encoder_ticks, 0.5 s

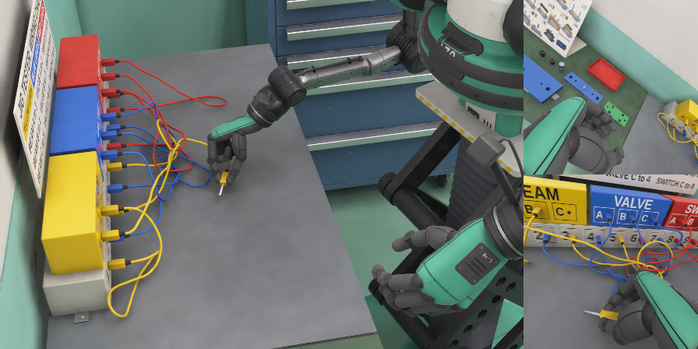R joints -21 19 2 125 0 -56 66, 416 -268 35, 32 34 -89, 73 -68 0, 3, tips 16 33 124, 17 56 125, 7 45 63, -10 43 56, -22 41 51. L joints 53 112 -52 127 118 -35 63, 422 304 318, 14 -81 -57, -81 -42 40, 25, tips 15 -26 124, 21 -67 126, 4 -67 125, -12 -68 122, -27 -69 109. Torso joints 272. Base. Camera 805 795 939, -32 -71 -62, -90 43 -3
1815,2265,2070,3475,2051,1406,2801,3,16,33,124,17,56,125,7,45,63,-10,43,56,-22,41,51,2650,3323,1455,3490,3396,1646,2769,25,15,-26,124,21,-67,126,4,-67,125,-12,-68,122,-27,-69,109,272,0,0,2048

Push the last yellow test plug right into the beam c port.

1887,2196,1984,3427,1885,1345,2921,0,17,57,116,21,31,114,7,45,63,-10,43,55,-21,41,51,2650,3323,1454,3490,3397,1647,2767,26,15,-26,124,21,-66,126,4,-67,125,-12,-68,122,-27,-70,109,273,0,0,2048
